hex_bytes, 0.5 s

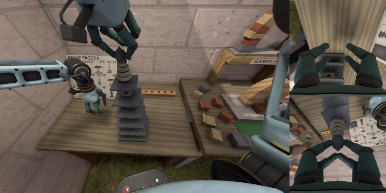R -58 101 264, 13 88 45, -96 -1 29, 24, tips 18 -20 130, 19 20 131, -19 6 126, -19 -6 126. L -233 404 296, 0 100 0, 4 0 100, 40, tips 18 28 131, 19 -28 131, -19 -28 131, -19 28 131. Base. Camera 1253, 0 73 68, 100 0 0

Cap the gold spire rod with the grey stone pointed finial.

8008008008008008009F88036FA8367F39428468009288608006D285F800800800800800800A4A800800800800800800800800800800800800800800800
